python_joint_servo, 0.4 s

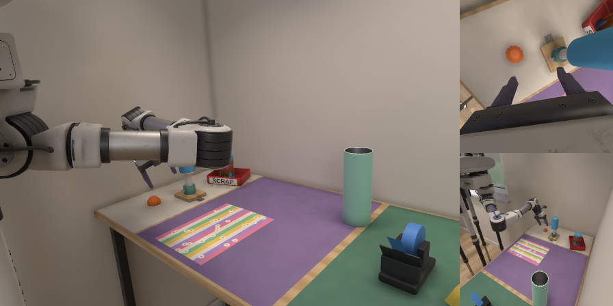R joints 51 82 -90 128 -118 86 11, 695 101 908, 38 6 -92, 84 -43 32, 80. Torso joints 657. Base. Camera -19 -624 1232, 82 52 -25, 52 -85 -7
arm.servo_j([0.884, 1.427, -1.569, 2.229, -2.051, 1.510, 0.198])
arm.gripper.move(0.080)
torso.move(0.657)
base.move(0.000, 0.000, 0.000)

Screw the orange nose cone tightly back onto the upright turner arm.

arm.servo_j([0.726, 1.512, -1.606, 2.048, -1.792, 1.502, -0.516])
